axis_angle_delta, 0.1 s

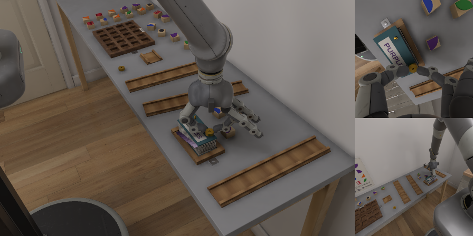R 589 -218 70, -1 0 -100, 92 -40 -1, 16, tips 0 -23 158, 30 127 155, 0 17 161, -30 126 155. Camera 297 -844 723, 23 72 -66, 93 -36 -7

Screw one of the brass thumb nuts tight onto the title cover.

position: -0.1 -0.1 0.0; rotation: -0.02 0.00 -1.00 25.5; gripper: 0.2; thumb: 0.0 1.3 -0.7; index: 0.0 0.0 0.0; middle: 0.0 -2.2 -1.4; ring: 0.0 0.0 0.0
